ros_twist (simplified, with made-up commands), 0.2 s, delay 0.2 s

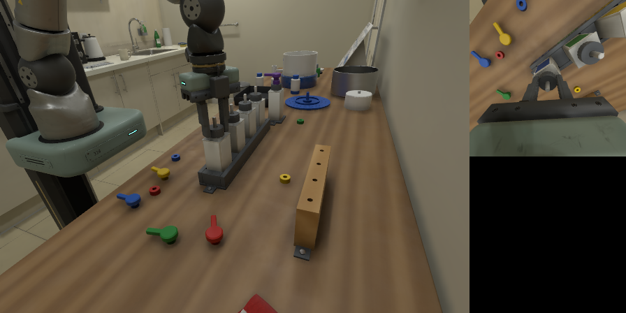R 496 14 127, 0 0 -100, 55 84 0, 35. Base. Camera 730 -422 330, -35 80 -49, 93 37 -7

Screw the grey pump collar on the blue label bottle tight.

twist: {linear: {x: -0.001, y: 0.001, z: -0.002}, angular: {x: 0.00, y: 0.00, z: -2.13}}
gripper: {position: 0.029}
cmd_vel: {linear: {x: 0.000, y: 0.000}, angular: {z: 0.00}}
